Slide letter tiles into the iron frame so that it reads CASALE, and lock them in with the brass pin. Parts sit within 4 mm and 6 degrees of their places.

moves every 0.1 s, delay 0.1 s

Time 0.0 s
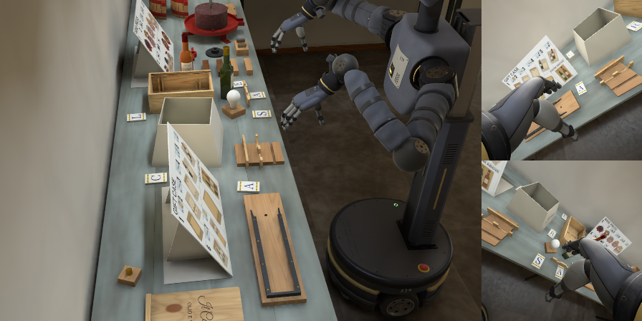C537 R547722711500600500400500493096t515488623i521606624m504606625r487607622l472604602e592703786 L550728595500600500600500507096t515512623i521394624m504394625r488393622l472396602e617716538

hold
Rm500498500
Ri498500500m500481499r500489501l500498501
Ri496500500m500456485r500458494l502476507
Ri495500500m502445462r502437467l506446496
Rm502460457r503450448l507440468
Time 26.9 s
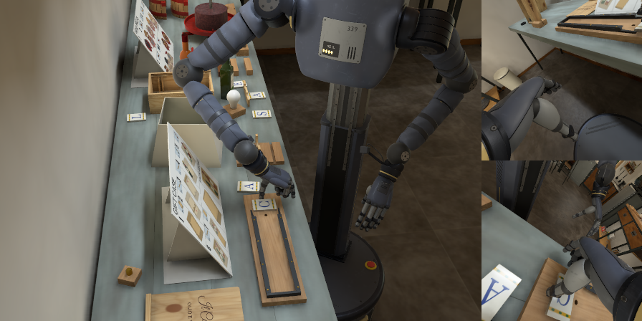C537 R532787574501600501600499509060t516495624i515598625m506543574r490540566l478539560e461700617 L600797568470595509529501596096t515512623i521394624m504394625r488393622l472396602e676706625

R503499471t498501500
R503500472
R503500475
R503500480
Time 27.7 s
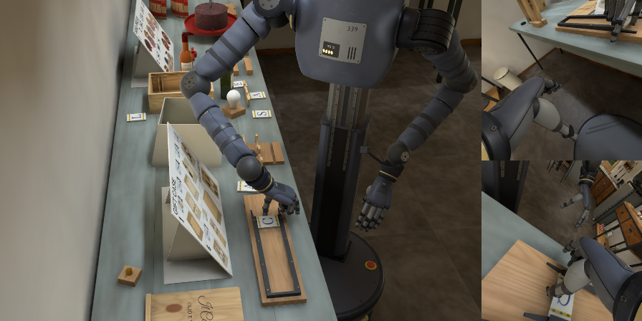C537 R534787557501600500600499509059t515496624i515597625m506543574r490540566l478539560e467703606 L600797568470595509529501596096t515512623i521394624m504394625r488393622l472396602e676706625

hold
hold
R500490501
R499480503t500498500i500502500
R494479509
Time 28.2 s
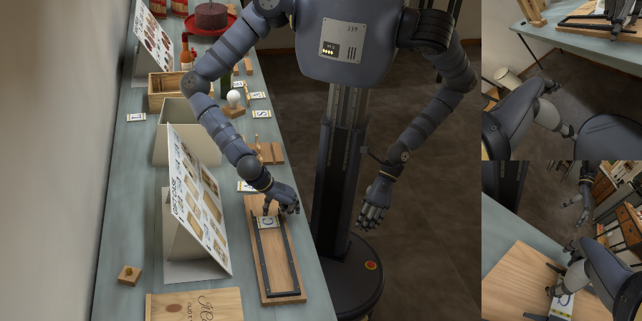C537 R534784558501600500600499509059t514496624i515597625m506543574r490540566l478539560e465701607 L600797568470595509529501596096t515512623i521394624m504394625r488393622l472396602e676706625

R489483517500501500500
R482487528500502500500
R477491537500503500500
R474494541500504500500
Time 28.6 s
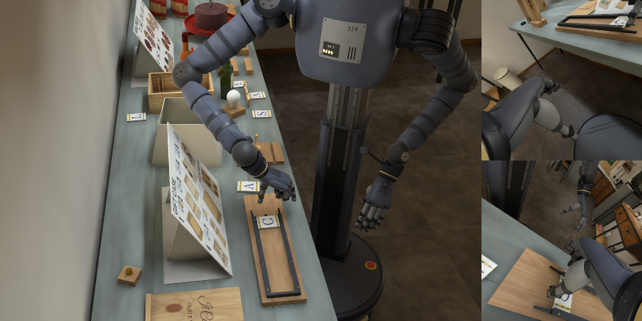C537 R527777567500600500600500507062t514494624i515599625m506543574r490540566l478539560e457694619 L600797568470595509529501596096t515512623i521394624m504394625r488393622l472396602e676706625

R473495542500505500500
R473496540500504500500
R475497537501503500500
R478498532501503499500
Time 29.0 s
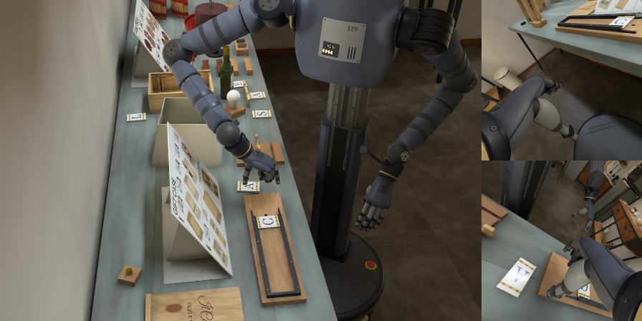C537 R514775587500600500600500500062t514494624i515599625m506543574r490540566l478539560e450684637 L600797568470595509530501596096t515512623i521394624m504394625r488393622l472396602e676706625

R482499526500503499500
R487500518500502500500
R492501511
R496501506
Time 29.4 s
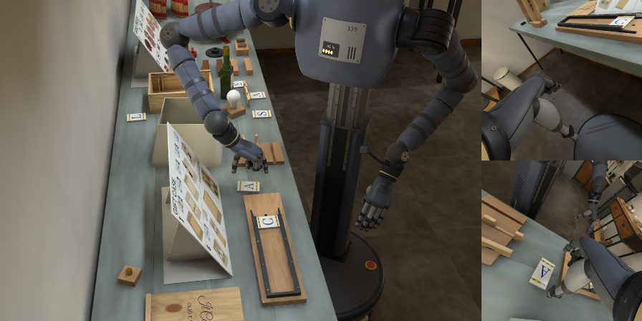C537 R508774596501600500600499497062t514494624i515599625m506543574r490540566l478539560e449678645 L600797568470595509530501596096t515512623i521394624m504394625r488393622l472396602e676706625

R498501503
hold
hold
R500510501
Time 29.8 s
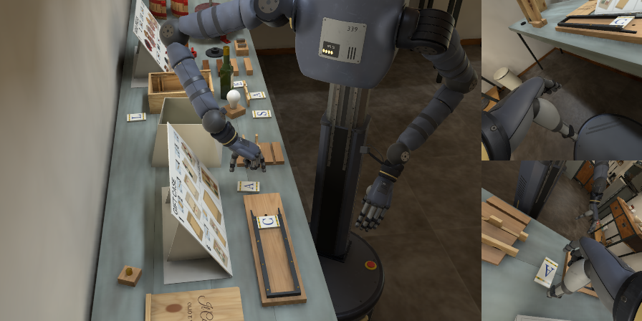C537 R508775597501600500600499497062t514494624i515599625m506543574r490540566l478539560e449678645 L600797568470595509529501596096t515512623i521394624m504394625r488393622l472396602e676706625

R500520501
R500527501
R500529500e505515490
R500525501
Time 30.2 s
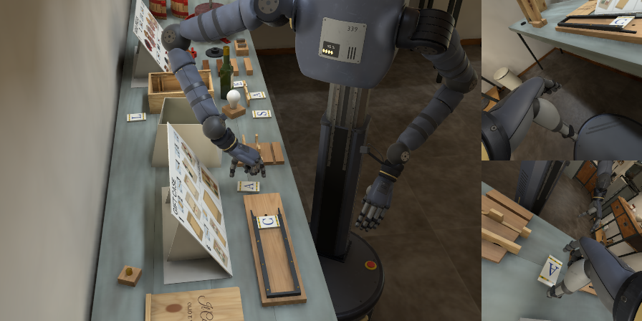C537 R508784597501600500600499497062t514494624i515599625m506543574r490540566l478539560e451684642 L600797568470595509529501596096t515512623i521394624m504394625r488393622l472396602e676706625

R500519500
R500513501
R500507500t501505500i501495500
R500505500t501513500i501487500
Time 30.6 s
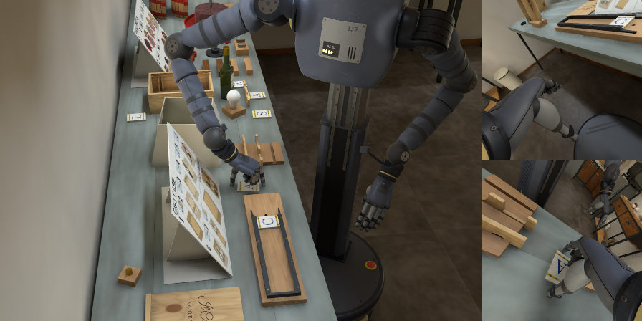C537 R508792597501600500600499497060t515495624i515598625m506543574r490540566l478539560e453688640 L600797568470595509529501596096t515512623i521394624m504394625r488393622l472396602e676706625

R500504500t500512500i500487500
Rt500514500i500493500
R500504500500501500500t500508501i500492501
Rt500508501
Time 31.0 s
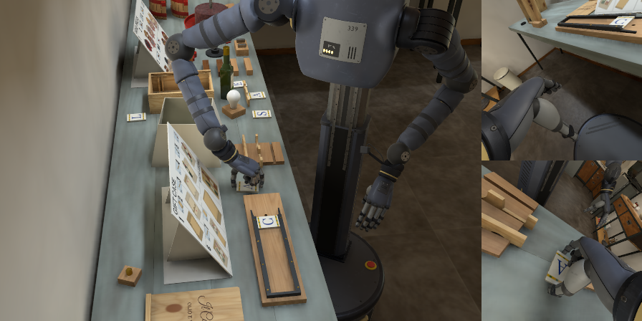C537 R508792597500600500600500497050t515501624i515591625m506543574r490540566l478539560e453688640 L600797568470595509530501596096t515512623i521394624m504394625r488393622l472396602e676706625

Rt500506501i500495501
Rt501513500i500490500m500500499r500500498l501500499
Rt501519500i500484500m500500497r500500497l501500497
R499502501t501521500i501482500r500500497
R499492500m500500497r500500497l501500497
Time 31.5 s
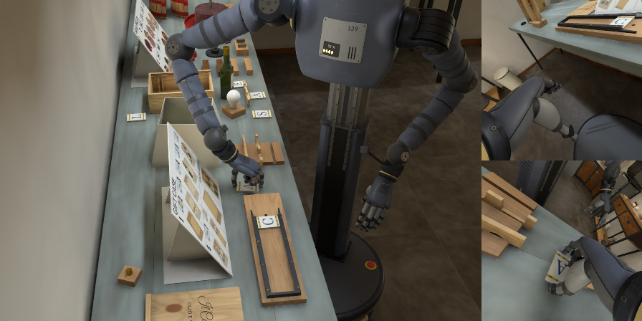C537 R508792597500600500600500497047t515504624i515589625m506543571r490540563l479539557e453688640 L600797568470595509529501596096t515512623i521394624m504394625r488393622l472396602e676706625

R500480499i501482499m500500497r500500497
R503472491500499500500t501517499m500500497r500500497l500500498
R506470482m500500497r500500497l500500498
R509473470500498500500
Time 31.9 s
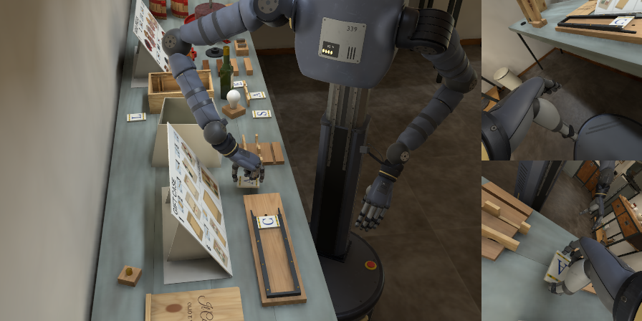C537 R509780592500600500600500498047t515504624i515588625m506543567r490540559l479539554e450683640 L600797568470595509529501596096t515512623i521394624m504394625r488393622l472396602e676706625

R512478459500497500500t500518499m500500497r500501497l500501498
R514483454500497500500
R513486452501497500500
R514490452500496500500m500501498r499501499l500501499
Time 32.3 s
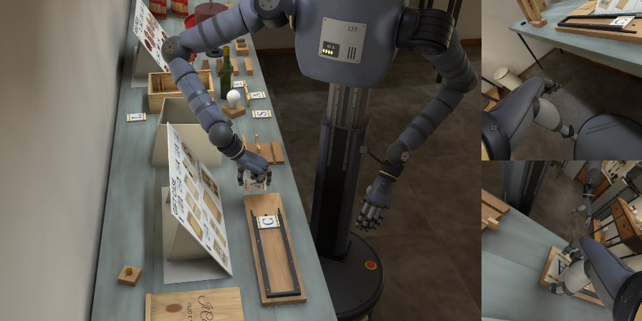C537 R515773571500600500600500503047t515504624i515588625m506543565r490541557l479540552e452688627 L600797568470595509529501596096t515512623i521394624m504394625r488393622l472396602e676706625

R514495452500496500500
R513499452500496500500
R512501454500496500500m500501499r500502499l500501499e517509458
R510503461500497500500
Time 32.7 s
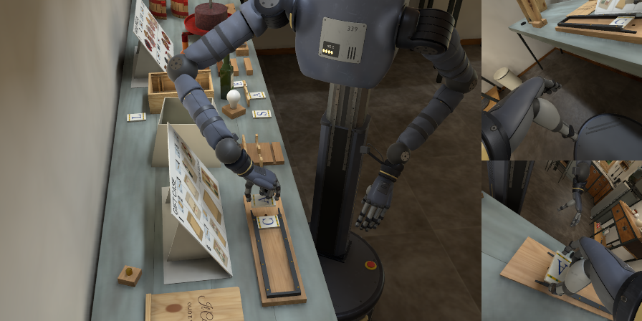C537 R520772553500600501600499508048t515504624i515588625m506544563r490542556l478541551e459693609 L600797568470595509529501596096t515512623i521394624m504394625r488393622l472396602e676706625

R508505469499498500500
R505507481499498500500
R503508490
R501506496
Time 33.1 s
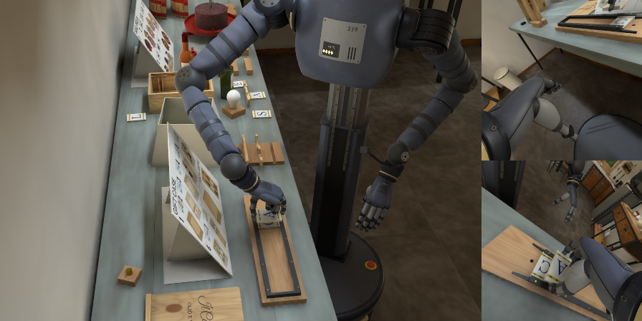C537 R523776543501600500599499511048t515504624i515588625m506545563r490543556l478542551e465696600 L600797568470595509529501596096t515512623i521394624m504394625r488393622l472396602e676706625

R500503498
hold
hold
hold
R499501512
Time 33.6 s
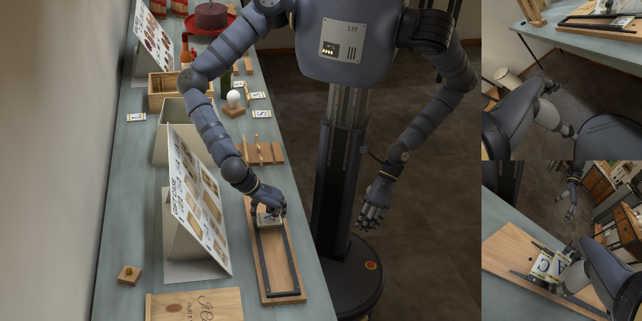C537 R523776542501600500599499511048t515504624i515588625m506545563r490543556l478542551e465696599 L600797568470595509529501596096t515512623i521394624m504394625r488393622l472396602e676706625

R497503524
R496504534
R495505539
R495506540500501500500
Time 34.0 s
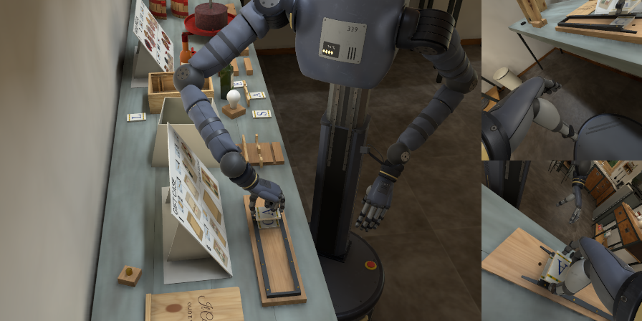C537 R522777554500600500599500511048t514504624i515588625m506545563r490543556l478542551e460695610 L600797568470595509529501596096t515512623i521394624m504394625r488393622l472396602e676706625

R496507537
R497508532
R498509526
R498511517
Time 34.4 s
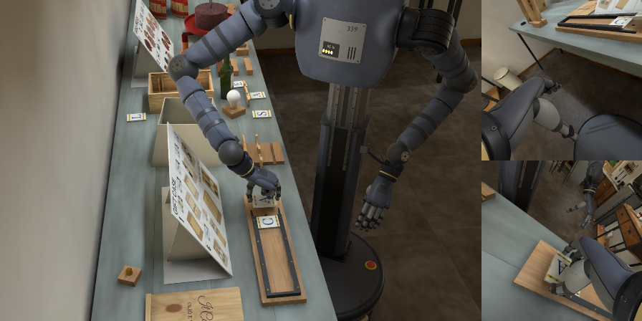C537 R520781569500600500599500510048t514504624i515588625m506545563r490543556l478542551e457694620 L600797568470595509530501596096t515512623i521394624m504394625r488393622l472396602e676706625

R499513510
R500511504
R500508501
R500505500
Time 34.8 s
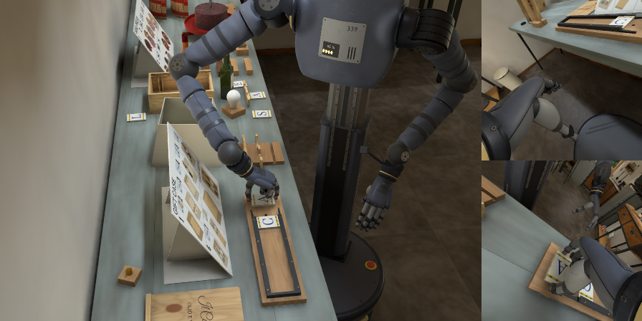C537 R519786573500600500599500510048t514504624i515588625m506545563r490543556l478542551e458696621 L600797568470595509529501596096t515512623i521394624m504394625r488393622l472396602e676706625

R500503500t500514500i501487500
R500500500t500505500i500496500
R500498500t500499500i500501500
Rt500498500i500502500
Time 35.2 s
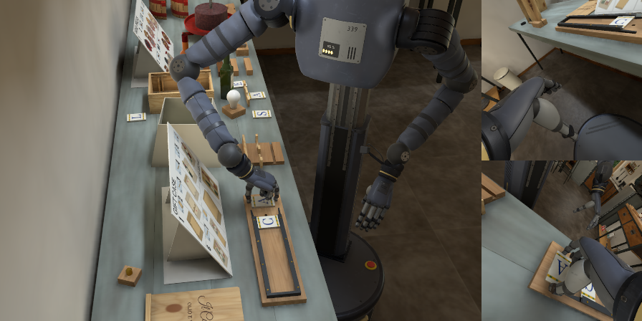C537 R519787573500600500599500510049t514503624i515589625m506545563r490543556l478542551e458696621 L600797568470595509529501596096t515512623i521394624m504394625r488393622l472396602e676706625

Rt500497500i500503500
Rt500496500i500504500
Rt500494500i500507500m500499505r500498504l501498504
Rm500499506r500499504l500499503
